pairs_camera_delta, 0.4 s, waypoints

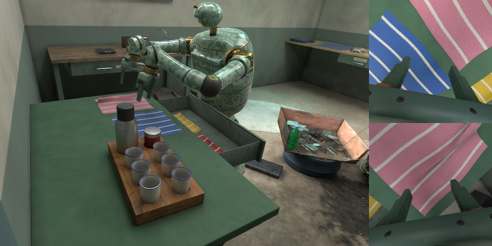R -298 -213 1290, -24 93 26, -97 -22 -11, 70. L -192 -121 1134, -29 88 38, 43 -24 87, 70. Base. Camera 1297, 6 -89 -45

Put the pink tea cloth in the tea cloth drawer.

R: position x=-26 y=-9 z=+2 rotation rx=+11.4 ry=-19.2 rz=-15.7 | L: position x=-43 y=-23 z=+26 rotation rx=-2.5 ry=+27.3 rz=+1.9 | base forward=+0 left=+0 turn_left=+0.0
